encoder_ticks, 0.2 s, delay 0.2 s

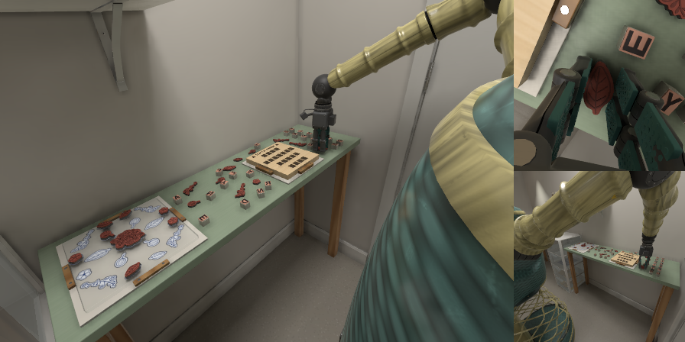R joints 156 59 -2 102 -65 -59 -4, 628 -622 32, 0 0 -100, 25 -97 0, 26. Torso joints 503. Base. Camera 158 164 453, 64 -58 -51, -70 -71 -8
3827,2723,2027,3210,1313,1377,2006,26,503,0,0,2048

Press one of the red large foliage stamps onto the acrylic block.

3852,2709,2047,3231,1324,1348,1999,0,504,0,0,2048
